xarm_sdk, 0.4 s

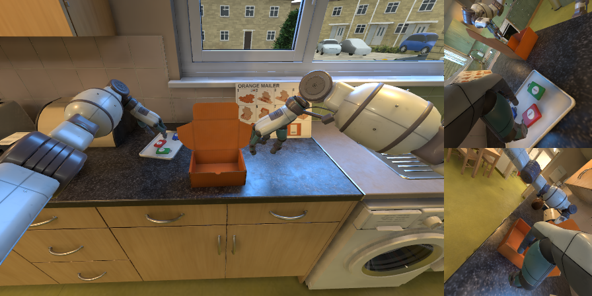R 734 -151 138, 18 1 -98, -8 100 0, 31, tips 21 22 153, 22 94 155, 8 54 93. L 980 322 65, 35 -9 -93, 28 96 1, 31, tips 21 -22 153, 22 -94 155, 8 -54 93. Base. Head 0 34. Camera 228 1 489, 83 0 -56, 0 -100 0
right.set_servo_cartesian([733.9, -150.7, 138.3, -179.9, 10.3, -175.6])
right.set_gripper_position(223)
right.move_thumb(21.1, 22.3, 152.9)
right.move_index(21.8, 93.5, 154.8)
right.move_middle(8.3, 54.4, 93.3)
left.set_servo_cartesian([979.6, 322.0, 64.7, 179.4, 21.2, 163.5])
left.set_gripper_position(225)
left.move_thumb(21.3, -22.0, 152.8)
left.move_index(21.8, -93.8, 154.5)
left.move_middle(8.4, -53.9, 92.9)
base.move(0.0, 0.0, 0.0)
head.move(-0.1, 34.0)

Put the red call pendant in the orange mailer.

right.set_servo_cartesian([733.9, -151.5, 138.7, -180.0, 10.3, -175.6])
right.set_gripper_position(222)
right.move_thumb(21.2, 22.2, 152.9)
right.move_index(21.6, 93.6, 154.8)
right.move_middle(8.3, 54.3, 93.5)
left.set_servo_cartesian([978.9, 322.0, 24.0, 179.7, 22.8, 162.1])
left.set_gripper_position(226)
left.move_thumb(21.4, -21.9, 152.8)
left.move_index(21.6, -93.8, 154.5)
left.move_middle(8.4, -53.9, 92.8)
base.move(-0.1, -0.1, 0.0)
head.move(-0.2, 34.0)
